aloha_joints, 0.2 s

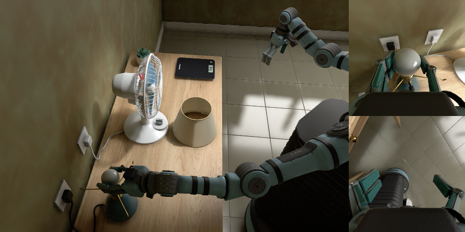R joints 69 0 46 0 -115 0, 551 -211 159, 0 0 -100, 0 -100 0, 120. L joints 44 65 33 69 -39 -31, 458 781 222, 76 46 -46, 52 -85 0, 58. Torso joints 281. Camera 0 880 1047, 50 -40 -77, -63 -78 0
[0.766, 1.141, 0.573, 1.197, -0.686, -0.537, 0.48, 1.212, 0.000, 0.799, 0.001, -2.012, 0.000, 1.00, 0.281]

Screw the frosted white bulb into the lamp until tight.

[0.796, 1.142, 0.480, 1.392, -0.673, -0.790, 0.46, 1.213, 0.001, 0.796, 0.000, -2.010, -0.001, 1.00, 0.281]
